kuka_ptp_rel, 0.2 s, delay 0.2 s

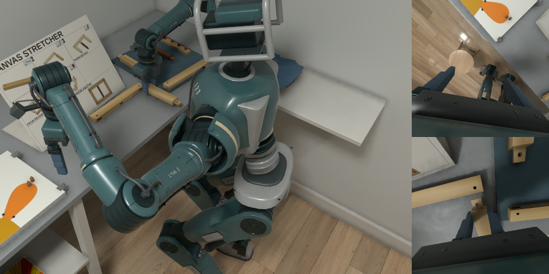R joints 109 48 -111 119 -82 79 85, 388 -183 839, -1 -1 -100, -29 -96 1, 31. L joints 161 71 -126 106 119 -115 49, 330 381 1072, 0 0 -100, 26 -97 -1, 110. Torso joints 267. Base. Camera -139 901 1772, 18 -69 -70, -95 -31 6

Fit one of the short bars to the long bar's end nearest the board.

R: PTP_REL {A1 -1.00, A2 0.56, A3 -0.38, A4 -0.35, A5 -0.82, A6 -0.97, A7 -0.78}
R: GRIP(1.1)
L: PTP_REL {A1 -0.02, A2 -0.07, A3 0.01, A4 -0.02, A5 0.03, A6 0.02, A7 0.02}
